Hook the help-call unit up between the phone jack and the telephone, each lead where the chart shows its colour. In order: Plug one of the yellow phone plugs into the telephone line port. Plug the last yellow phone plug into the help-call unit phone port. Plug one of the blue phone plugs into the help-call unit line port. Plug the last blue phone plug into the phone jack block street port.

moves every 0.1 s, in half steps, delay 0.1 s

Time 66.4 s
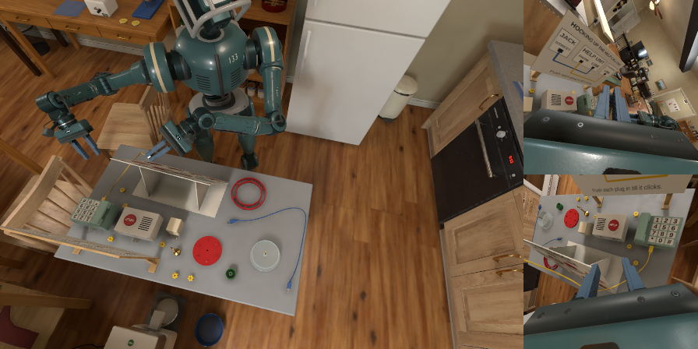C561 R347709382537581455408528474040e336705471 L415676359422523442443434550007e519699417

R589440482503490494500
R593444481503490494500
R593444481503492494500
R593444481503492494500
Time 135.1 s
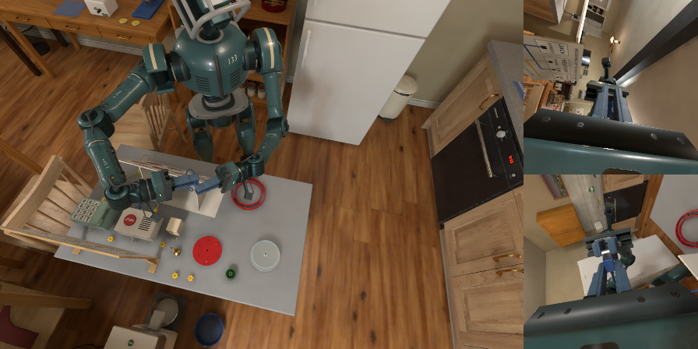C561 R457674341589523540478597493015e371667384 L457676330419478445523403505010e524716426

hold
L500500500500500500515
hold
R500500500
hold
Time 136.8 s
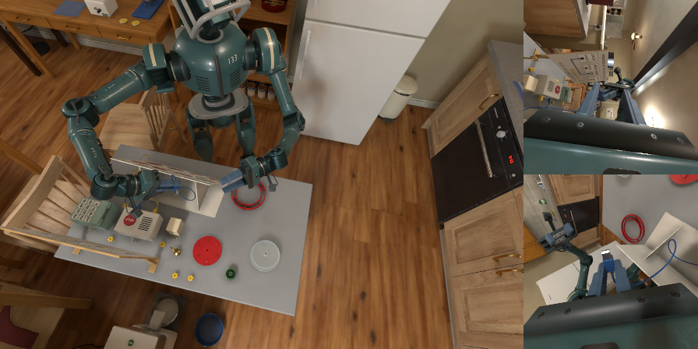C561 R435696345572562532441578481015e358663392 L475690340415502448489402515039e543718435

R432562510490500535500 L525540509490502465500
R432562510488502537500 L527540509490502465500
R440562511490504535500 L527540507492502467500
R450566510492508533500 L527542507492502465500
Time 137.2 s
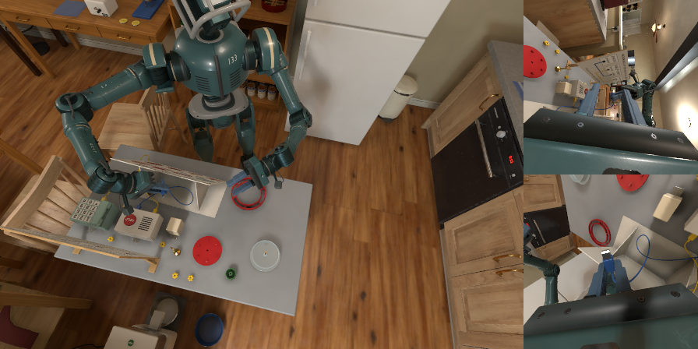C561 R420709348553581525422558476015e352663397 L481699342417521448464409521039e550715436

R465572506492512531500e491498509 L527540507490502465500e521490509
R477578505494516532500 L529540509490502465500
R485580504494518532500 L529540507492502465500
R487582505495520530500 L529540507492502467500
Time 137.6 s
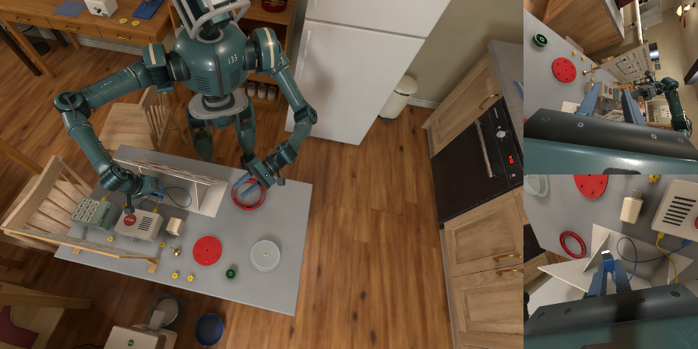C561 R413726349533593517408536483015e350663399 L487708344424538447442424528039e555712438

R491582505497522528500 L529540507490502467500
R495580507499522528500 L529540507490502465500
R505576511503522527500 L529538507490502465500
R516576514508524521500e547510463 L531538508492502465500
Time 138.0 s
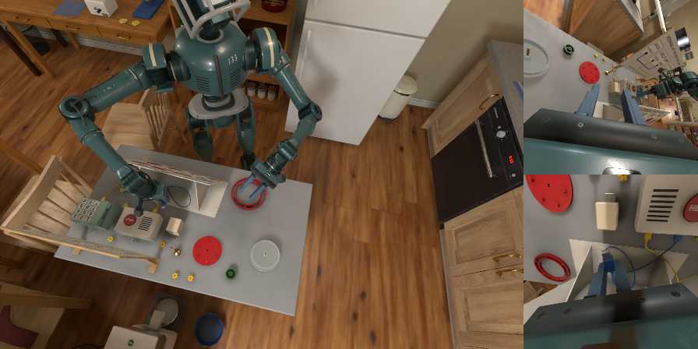C561 R412744350515598512401515498015e353665396 L493716346435553445425444534039e560710440

R526574515512524516500 L531538508492502467500
R532574516514522514500 L532538506490502467500
R528572515513518510500 L530538505490502465500
R519570510507512505500 L531536508492500465500
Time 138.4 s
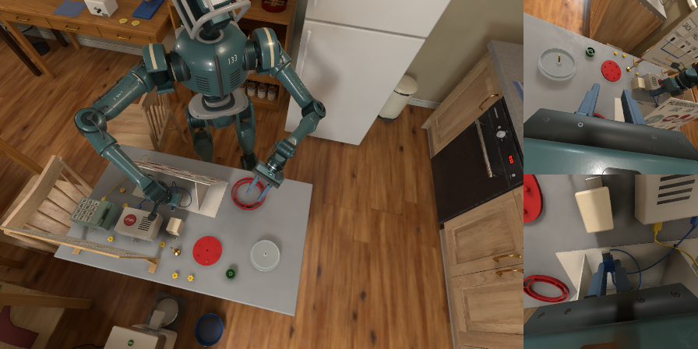C561 R418761354505598520401502516015e364670388 L500725348450564442414468539039e564708443

R511566507504506502500 L529534507492500467500
R504554502 L528534505492502469500
R500540500 L524530505493502473500
R500526500 L520520504494500479500
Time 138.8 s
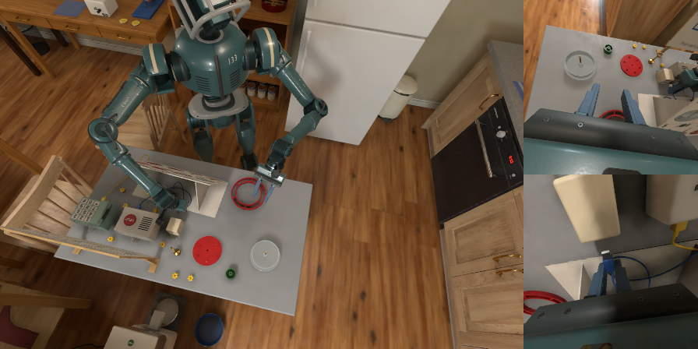C561 R420774355504597522402500521015e371678385 L507732349466571438409492541039e566707444

R500514500 L512512503497500488500
R500506500
R500504500
hold
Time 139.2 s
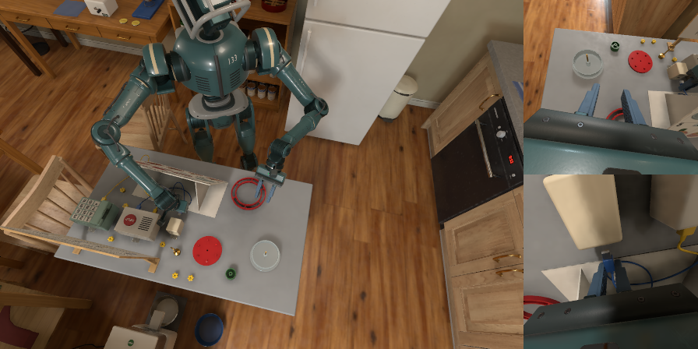C561 R420777355504597522402500521015e372680384 L509735350472572437409500541039e567707445

hold
hold
R499504492500502500500
R498510484
R498510480
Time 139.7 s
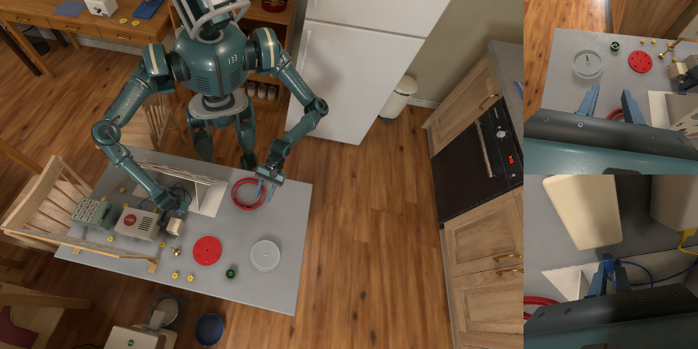C561 R420777354505597522402500521015e373680384 L509735350472572437409500541039e567707445

R498506480
R496502479
R496500479
R495500477
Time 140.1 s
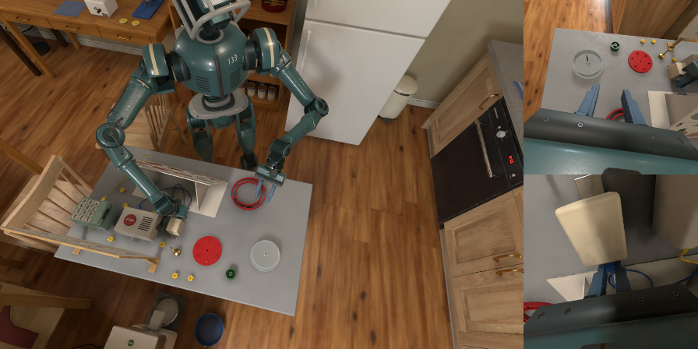C561 R419779350505597522402500521015e376682383 L509735350472572437409500541039e567707445

R495500473
R495502475
R495502473
R498502486
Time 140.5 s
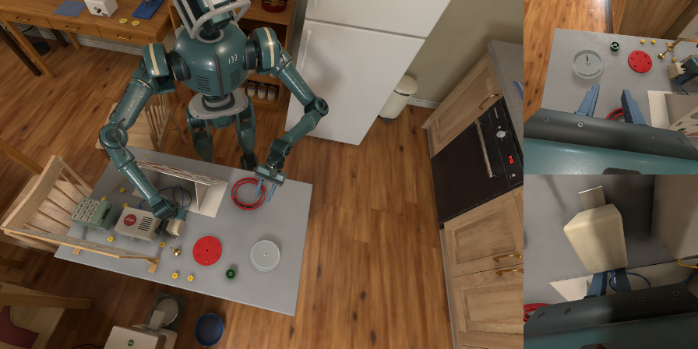C561 R419779347505597524402500521015e378684383 L509734350472572437409500541039e567707445

R499502490
R500502498
R502502504
hold
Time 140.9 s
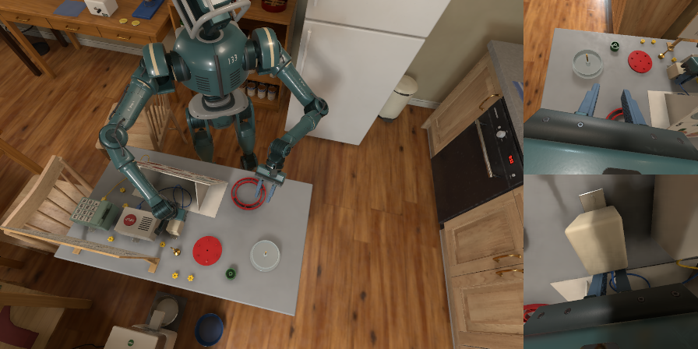C561 R419779347505597523402500521015e377683383 L509735350472572437409500541039e567707445

hold
R504500504
hold
R504500504500500498519
hold
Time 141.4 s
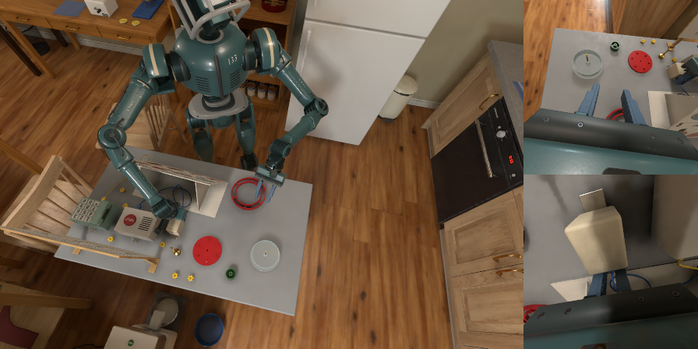C561 R419779347505597522402500522016e377683383 L509735349472572437409500541039e567707445

hold
hold
R498498500
R498486500
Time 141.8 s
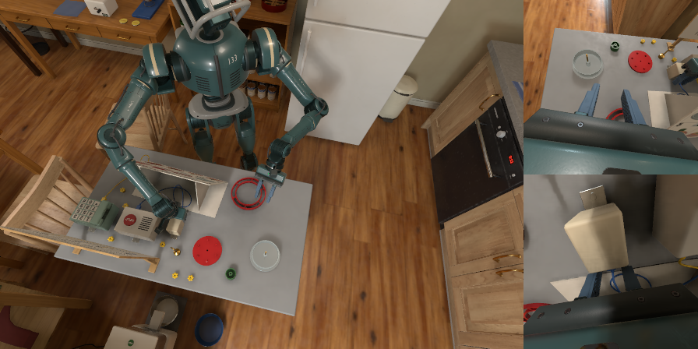C561 R419779348505597522402501522034e376683383 L509735350472572437409500541039e567707445

R500470500500500502516
R500448500498500502500
R496430498494498499500
R493414491488494499500e464440512
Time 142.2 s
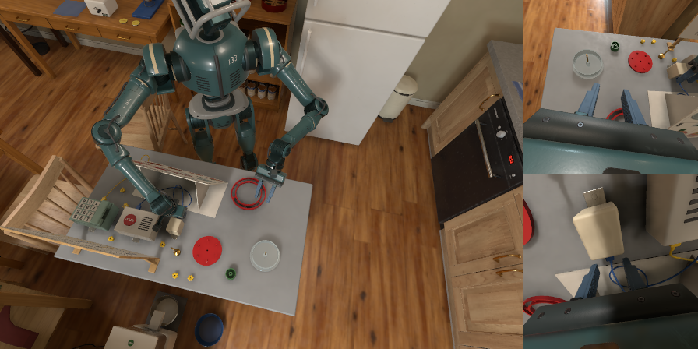C561 R419770347505598520402500521047e374679384 L509735350471572437409500541039e567707445

R489404487484492500500
R488400484480490500500
R486400482476486499500
R486400482474486501500
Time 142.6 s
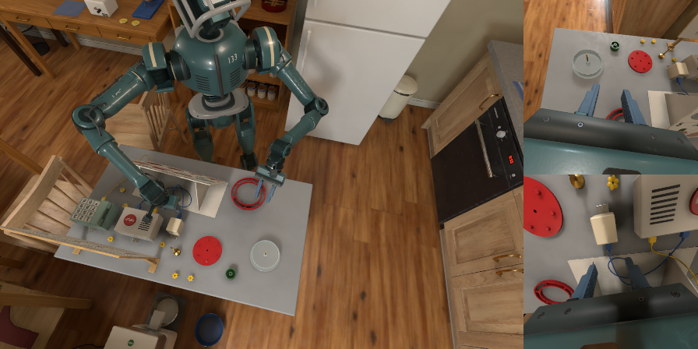C561 R416749345504600507401503514050e365666388 L509735350471572437409500541039e567707445

R488404484474486501500
R491412487472486499500
R493420491470484500500
R495428493468484500500
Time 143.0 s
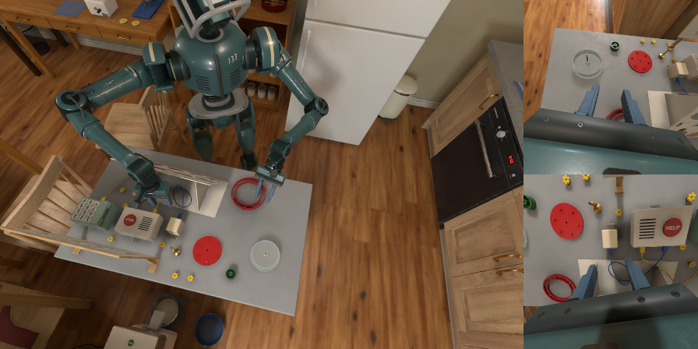C561 R414729341505599485400505502050e355658395 L509735350471572437409500541039e567707445

R499430494468484500500
R499432494468484500500e470490535
R498432496468484498500e471488537
R498434496470484498500e472498535
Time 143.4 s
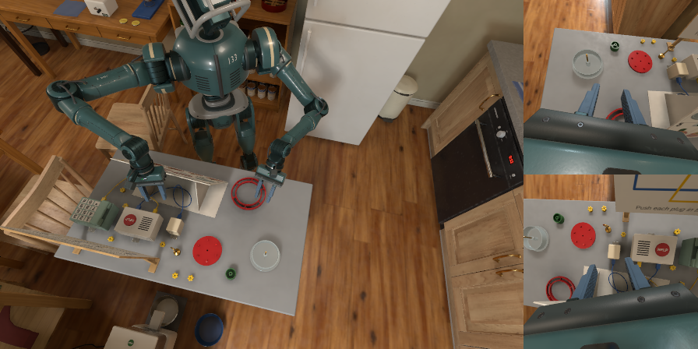C561 R413713340508592461401504489050e347656403 L509735350471572437409500541039e567707445

R498438496472486501500
R498452498478490501500
R498466498486492500500
R500482498492496499500
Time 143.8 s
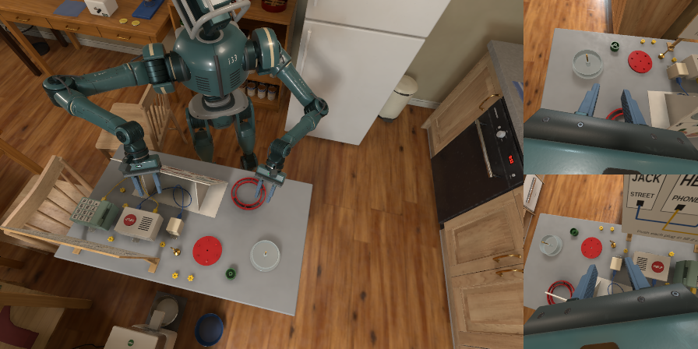C561 R412701340512583446402500479050e342656409 L509734350471572437409500541039e567707445

hold
R500500500500500500500
hold
hold
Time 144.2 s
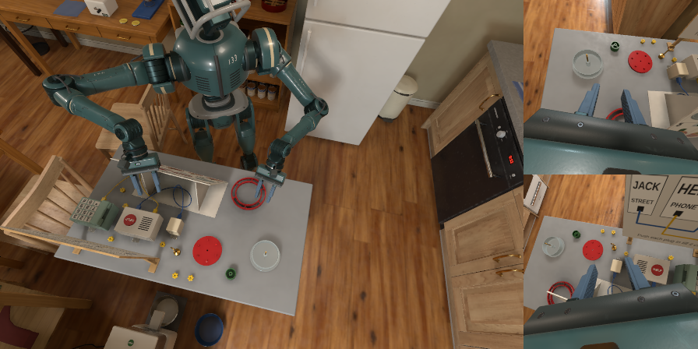C561 R412699340513582444402500478050e341656410 L509735350472572437409500541039e567707445

hold
hold
hold
hold
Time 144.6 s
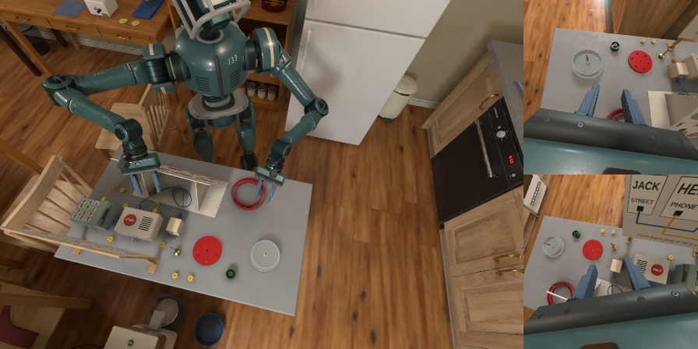C561 R412699340513582444402500478050e341656410 L509735350472572437409500541039e567707445

hold
hold
hold
hold
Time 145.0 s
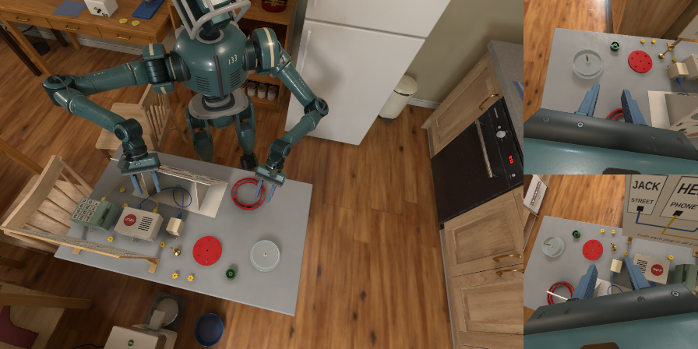C561 R412699340513582444402500478050e341656410 L509735350472572437409500541039e567707445

done
